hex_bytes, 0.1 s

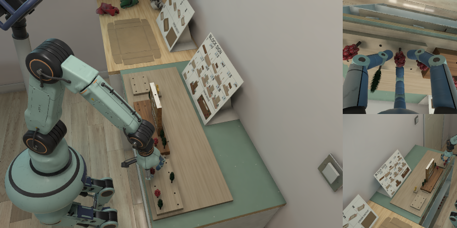R -58 950 546, 11 99 3, 10 -4 99, 32, tips 0 -24 146, 21 12 146, -21 12 147. Base. Camera 1033, 2 74 67, 100 -2 0

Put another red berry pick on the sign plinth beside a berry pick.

800800800800800800D5D800800800800800800800800800800800800
